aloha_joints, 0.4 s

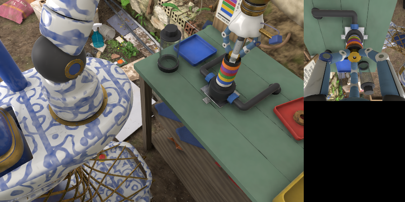R joints -13 33 -41 98 25 58 173, 512 -135 991, 0 0 -100, -88 48 0, 25, tips 0 -20 146, 18 10 146, -19 10 146. Torso joints 558. Base. Camera 9 -431 1499, 33 47 -82, 83 -56 0
[-0.235, 0.580, -0.712, 1.709, 0.430, 1.017, 3.014, 0.18, 0.000, -0.020, 0.146, 0.018, 0.010, 0.146, -0.019, 0.010, 0.146, 0.558, 0.000, 0.000, 0.000]

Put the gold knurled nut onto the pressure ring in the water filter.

[-0.311, 0.612, -0.817, 1.710, 0.499, 1.039, 3.006, 0.07, -0.001, 0.003, 0.134, -0.010, -0.005, 0.127, 0.009, -0.006, 0.127, 0.558, 0.000, 0.000, 0.000]
